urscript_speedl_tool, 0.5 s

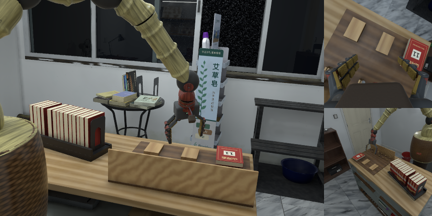R 118 452 1168, 6 92 38, 97 -14 20, 124. Base. Camera 588, 1 27 96, 100 -5 0

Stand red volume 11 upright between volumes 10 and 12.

speedl(in_tool([-0.105, 0.181, 0.038, -0.14, 0.52, 0.42]), a=5)
rq_move(16)
set_base([0.000, 0.000, 0.000])
